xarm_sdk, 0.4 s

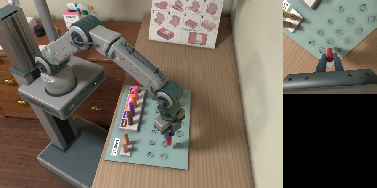R 691 -49 105, 1 0 -100, 34 94 0, 20. Camera 927 -548 912, -39 57 -72, 86 51 -6
arm.set_servo_cartesian([690.5, -49.4, 105.2, -179.9, 0.4, 159.9])
arm.set_gripper_position(151)

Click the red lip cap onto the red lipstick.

arm.set_servo_cartesian([616.7, 7.8, 134.0, -179.9, 0.1, 159.9])
arm.set_gripper_position(0)
